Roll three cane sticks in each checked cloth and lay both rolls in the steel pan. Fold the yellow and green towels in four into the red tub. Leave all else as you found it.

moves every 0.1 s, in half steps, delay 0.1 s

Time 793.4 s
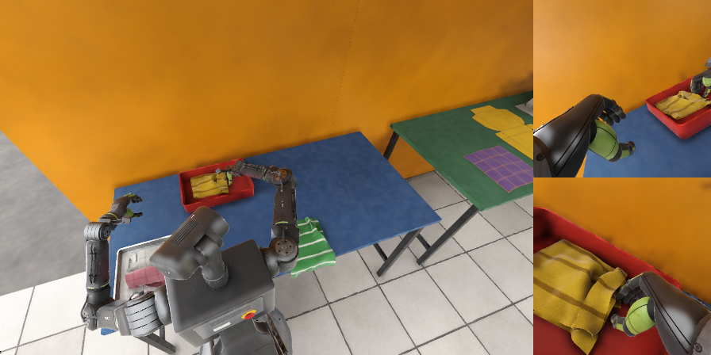C549 R444774488480598495469499595026t515526624i521566626m504568625r488569622l473570609e517701422 L357728410524585547521543412045t515483625i521423625m504423625r488423622l473421609e349749310

R504502491t500504500i500493499m500496500r500495500l500495500
R505502491t500504500i500493499m500495500r500495500l500495500
R505502491t500504500i500494500m500496500r500495500l500495500
R505502491t500504500m500496500r500495500l500495500
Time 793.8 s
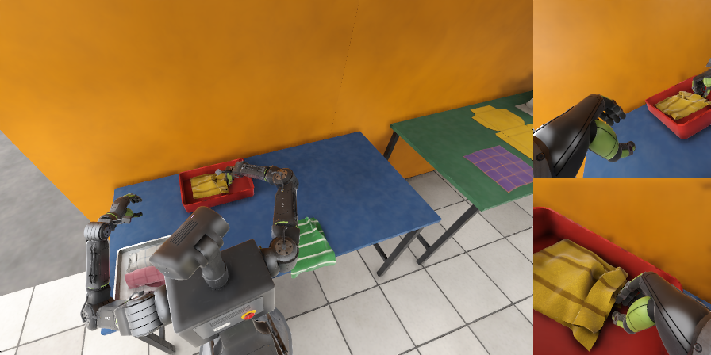C549 R445774486480598494469499595015t515531624i521558625m504563625r488563621l472564609e518701422 L357728410524585547521543412045t515483625i521423625m504423625r488423622l473421609e349749310

R505502491t500504500i500495500m500496500r500495500l500495500
R505502491t500504500i500494499m500496500r500495500l500495500
R505502491t500505500i500494499m500496500r500495500l500495500
R505502491t500505500i500495499m500496500r500496500l500495500
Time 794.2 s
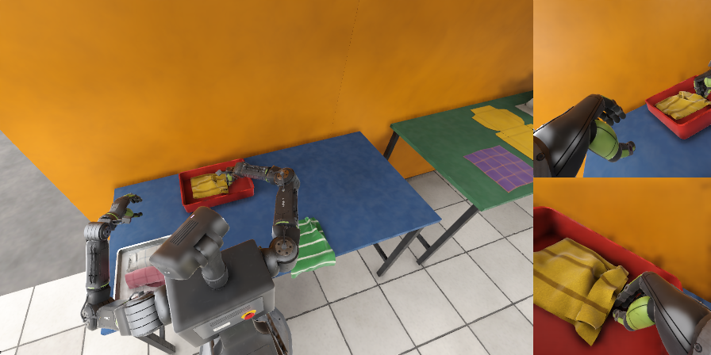C549 R445775485480598494469499595003t515536624i522551625m504557625r488556621l472558609e520700422 L357728410524585547521543412045t515483625i521423625m504423625r488423622l473421609e349749310

Rt500505500m500496500r500496500l500495500
Rt500505500i499497499m500496501r500496500l500494500
Rt500506500m500496501r500496500
Rt500507499m500496500r500496500
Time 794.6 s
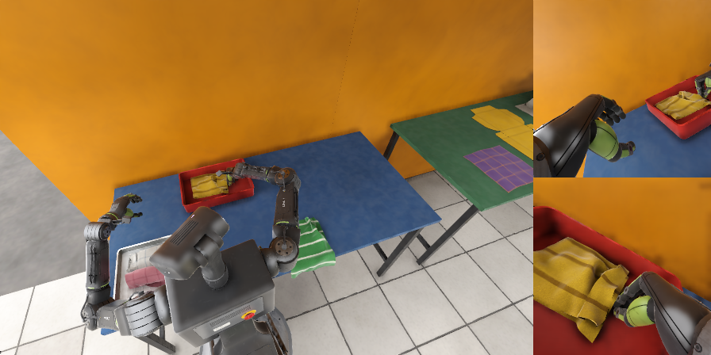C549 R445774484480598494469499595000t515539625i521549625m504552625r488551621l472551609e520700422 L357728410524585547521543412045t515483625i521423625m504423625r488423622l473421609e349749310

R503504497t500508499i500497499m500496500r500496500
Rt501505498i500498499m499500500
Rt501506498i500498499r500503500l500502500
Rt501511496i499493498m500499499r500499500l501499500
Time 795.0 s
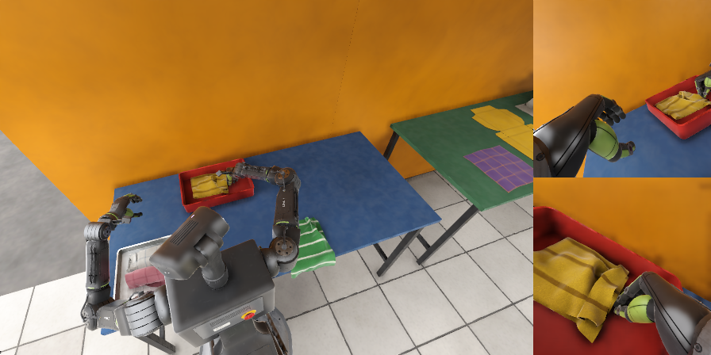C549 R445775484480598494469499595000t515541625i522551626m504549625r488547621l472549609e520700422 L357728410524585547521543412045t515483625i521423625m504423625r488423622l473421609e349749310

Rt502519493i498489496m501497499
Rt503524490i498486494m501495498r500498501
hold
hold
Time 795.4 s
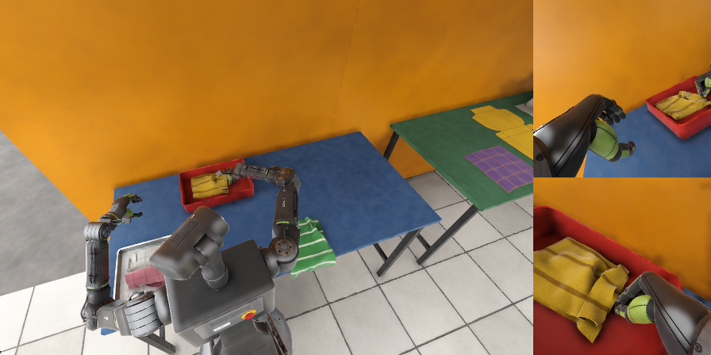C549 R445775484480598494469499595000t514544624i521551626m504549625r488546621l473549609e520700422 L357728410524585547521543412045t515483625i521423625m504423625r488423622l473421609e349749310

hold
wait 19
R503498499
R505498498
R507496498
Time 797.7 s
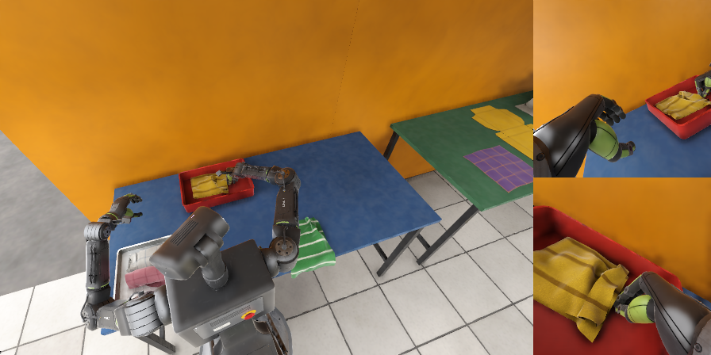C549 R446774484481598494469500595000t514545624i522551626m504549625r488546622l473548609e520700421 L357728410524585547521543412045t515483625i521423625m504423625r488423622l473421609e349749310

R511492500
R513490501
R511490500
R511492500t502506497i499496498m500499499r500505500l500504500
